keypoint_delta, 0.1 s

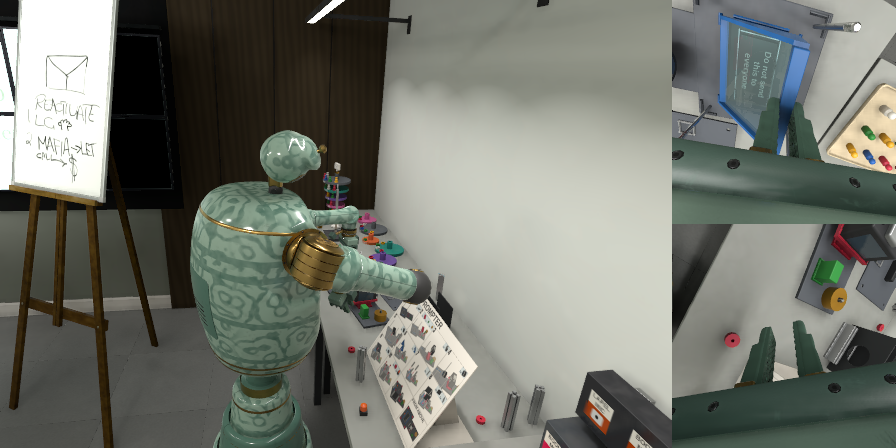R 75 770 1274, 25 87 43, 44 -50 75, 20. L 81 794 1699, -1 100 -1, -34 0 94, 12. Base. Camera 919, 1 35 94, 100 -4 0

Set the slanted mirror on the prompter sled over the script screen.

R519486487489512486519486515 L500494500493500513503501485 B500500500
